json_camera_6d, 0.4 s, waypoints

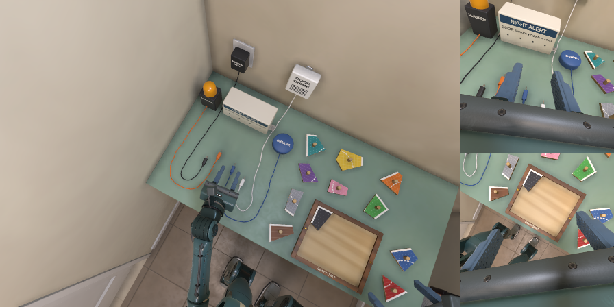R 403 337 644, -10 -19 98, 97 -22 6, 110. L -1 65 884, 35 -71 61, 92 37 -9, 44. Base. Camera 1044, -1 -24 -97
{"right": {"position": [0.403, 0.337, 0.644], "rotation": [-0.206, -0.956, -0.210, 0.973, -0.223, 0.059], "gripper": 0.110}, "left": {"position": [-0.001, 0.065, 0.884], "rotation": [0.162, -0.595, -0.787, 0.924, 0.372, -0.091], "gripper": 0.044}, "base": [0.000, 0.000, 0.000]}

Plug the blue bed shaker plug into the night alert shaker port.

{"right": {"position": [0.403, 0.337, 0.644], "rotation": [-0.206, -0.956, -0.210, 0.973, -0.223, 0.059], "gripper": 0.110}, "left": {"position": [-0.002, 0.071, 0.932], "rotation": [0.193, -0.647, -0.738, 0.920, 0.380, -0.093], "gripper": 0.044}, "base": [0.000, 0.000, 0.000]}
